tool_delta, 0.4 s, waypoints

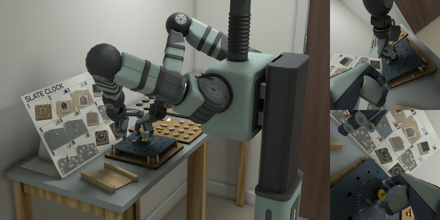R -74 689 1592, 1 100 1, -79 1 61, 27, tips 12 20 103, 20 59 105, 5 59 104, -8 35 48. L -141 631 1474, -1 100 1, -6 0 -100, 0, tips 18 -37 67, 14 -41 105, 5 -36 62, -8 -34 55. Base. Camera 741, 0 34 94, 100 0 0

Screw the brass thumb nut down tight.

R499499501500500420503t501499500i500501500m500502501r500498507 L501499500500500500500t500500500i500500501m500500500r500500500 B500500500
